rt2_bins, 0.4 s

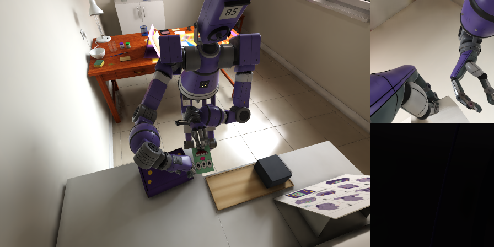R 553 -182 957, 0 9 -100, -6 99 9, 20, tips 15 30 124, 21 64 126, 4 64 125, -13 65 122. L 480 -101 1006, 91 9 -41, -41 -4 -91, 0, tips 15 -38 124, 23 -49 125, 6 -52 124, -10 -41 59. Base. Camera 899 -211 1644, -66 7 -75, 12 99 -1

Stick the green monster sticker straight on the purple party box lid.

0 128 128 128 128 128 128 202 128 128 128 128 128 128 128 128 128 128 128 128 128 128 128 128 128 128 255 128 128 128 128 128 128 128 128 128 128 128 128 121 75 138
